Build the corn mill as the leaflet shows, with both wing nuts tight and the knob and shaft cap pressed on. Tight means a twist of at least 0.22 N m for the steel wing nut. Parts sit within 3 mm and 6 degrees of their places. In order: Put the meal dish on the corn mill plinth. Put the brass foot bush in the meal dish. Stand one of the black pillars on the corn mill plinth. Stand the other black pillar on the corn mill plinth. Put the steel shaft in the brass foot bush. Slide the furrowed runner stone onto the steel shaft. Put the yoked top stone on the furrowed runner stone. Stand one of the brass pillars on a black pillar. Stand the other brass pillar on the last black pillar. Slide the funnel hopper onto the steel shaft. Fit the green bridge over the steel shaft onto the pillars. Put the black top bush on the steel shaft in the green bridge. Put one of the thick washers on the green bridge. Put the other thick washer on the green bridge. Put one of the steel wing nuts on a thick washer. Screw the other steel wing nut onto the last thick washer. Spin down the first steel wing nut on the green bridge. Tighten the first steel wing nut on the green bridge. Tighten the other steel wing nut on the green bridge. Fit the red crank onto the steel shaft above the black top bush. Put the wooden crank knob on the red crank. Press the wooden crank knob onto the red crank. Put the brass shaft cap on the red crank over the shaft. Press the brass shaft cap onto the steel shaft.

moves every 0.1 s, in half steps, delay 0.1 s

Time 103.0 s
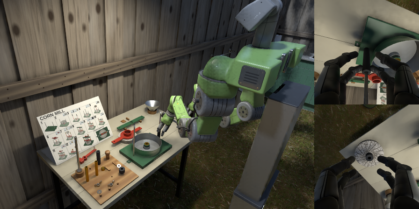C528 R580701590496599513405500468052t519466647i518534647m482534647r482466647e613652512 L524708555473595513456500410040t519528646i518472646m482484644r482515644e550644470

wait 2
Lm500492499r500508499
Lm500494498r500506498
Lm500494498r500506498
Lm500490500r500510500
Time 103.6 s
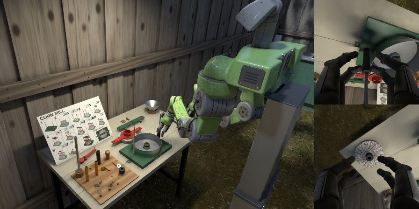C528 R580701590496599513405500468052t519466647i518534647m482534647r482466647e613652512 L524709555473595513456500410040t519528646i518472646m482481643r482519643e550644470

Lm500490503r500510503
Lm500494503r500506503
Lm500498503r500502503
L500498498m500500502r500501502
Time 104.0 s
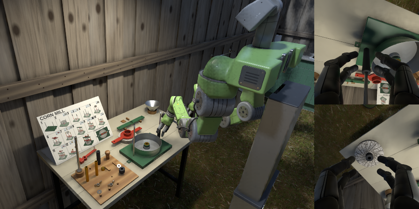C528 R580701590496599513405500468052t519466647i518534647m482534647r482466647e613652512 L524709555473595513456500410040t519528646i518472646m482470645r482529645e550644470

hold
hold
L510488492t500499500i500502500m500502500r500499500
L522476485t500495499i500507499m500507499r500493499
L541474477t500499500i500501500m500501500r500499500e516512482
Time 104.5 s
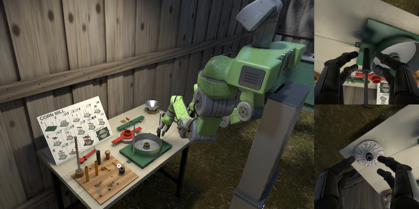C528 R580701590496599513405500468052t519466647i518534647m482534647r482466647e613652512 L526707554473595513456500410039t519527646i518473646m482471646r482530646e551644469

L551478467t500501500i500498500r500499500e519516474
L531482449t500503501r500502501e513522458
L498486432
L464494421
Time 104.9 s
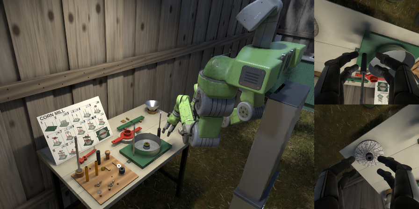C528 R580701590496599513405500468052t519466647i518534647m482534647r482466647e613652512 L533702546473595514456500410039t519527646i518473646m482472646r482528646e554648462

L440498419
L430500420498500500500
L428500420
L430500420
